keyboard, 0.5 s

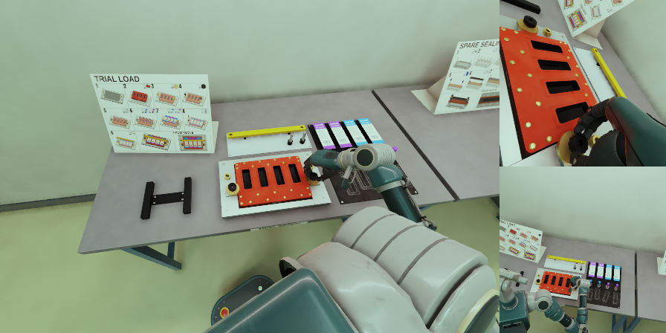R 227 595 360, 1 100 1, -73 -1 68, 22, tips 14 29 124, 24 66 125, 7 66 125, -10 43 56, -22 42 51. Base. Head -30 56. Camera 1541, 0 83 56, 100 0 0

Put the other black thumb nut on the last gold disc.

> z7 thumb -2 -24 7 index 2 14 3 middle 1 12 4
